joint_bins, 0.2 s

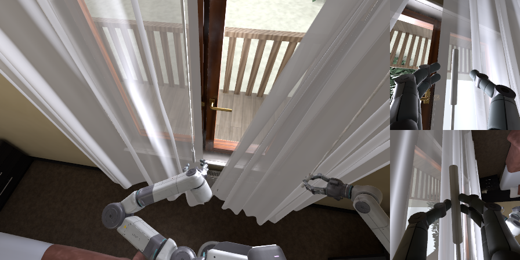R joints 135 93 -118 130 123 -52 -121, 480 -265 1204, 37 74 -56, -89 45 0, 11, tips 0 -14 145, 12 14 145, -12 14 146. L joints 75 71 -51 138 -130 98 163, 475 296 1199, 75 26 -61, -33 94 0, 56, tips 0 37 146, 12 -36 147, -12 -36 147. Torso joints 320. Camera 37 187 2210, 54 12 -83, 18 -98 -3

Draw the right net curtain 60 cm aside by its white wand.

130 141 132 111 139 105 106 0 128 128 128 128 128 128 128 128 128 130 117 125 126 122 143 136 114 128 128 128 128 128 128 128 128 128 128
